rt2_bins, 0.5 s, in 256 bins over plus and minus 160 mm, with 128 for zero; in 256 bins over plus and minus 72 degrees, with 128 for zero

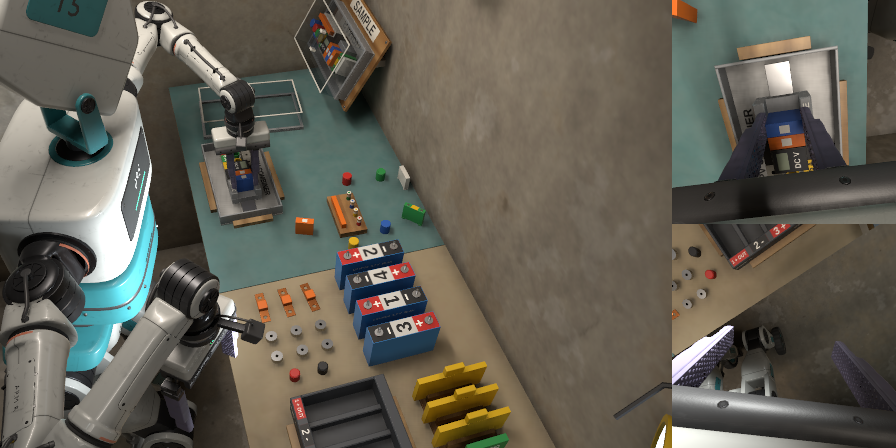R 290 -330 268, 0 0 -100, -42 -91 0, 128. L 299 335 63, 1 -1 -100, -97 -26 0, 43. Base. Camera 421 -806 1187, 7 66 -75, 100 -4 6

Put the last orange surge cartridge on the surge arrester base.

0 128 128 128 128 128 128 0 128 128 131 128 128 128 150 128 128 128
